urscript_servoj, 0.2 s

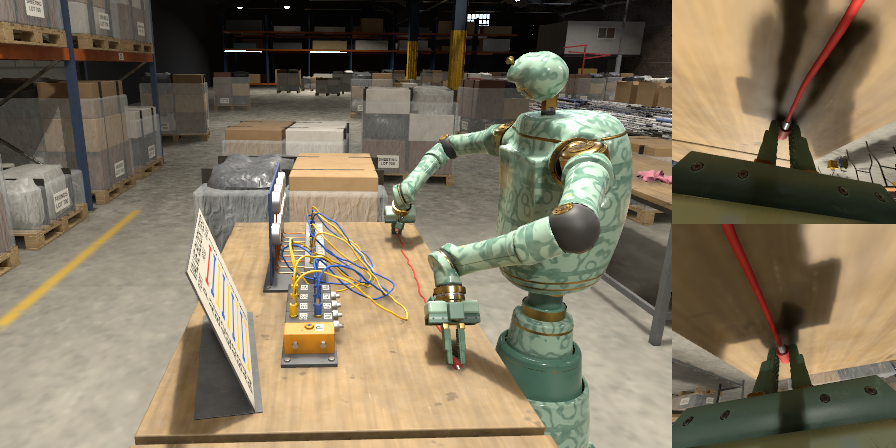R joints 73 67 -101 109 82 -110 -3, 382 -469 16, 1 -57 -82, 100 2 -1, 15. L joints 74 64 -101 108 85 -112 1, 392 452 16, 0 57 -82, -100 0 0, 15. Torso joints 359. Base. Camera 688 1447 610, -4 -96 -28, -100 4 1
servoj([1.2735, 1.1729, -1.7659, 1.9033, 1.4229, -1.9153, -0.0481]) # right
rq_move(220) # right
servoj([1.2916, 1.1166, -1.7692, 1.8788, 1.4772, -1.9496, 0.0126]) # left
rq_move(220) # left
set_torso([0.359])
set_base([0.000, 0.000, 0.0000])

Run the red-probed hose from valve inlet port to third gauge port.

servoj([1.2720, 1.1724, -1.7669, 1.9008, 1.4242, -1.9122, -0.0512]) # right
rq_move(254) # right
servoj([1.2902, 1.1164, -1.7700, 1.8761, 1.4793, -1.9474, 0.0096]) # left
rq_move(255) # left
set_base([0.000, 0.000, -0.0002])
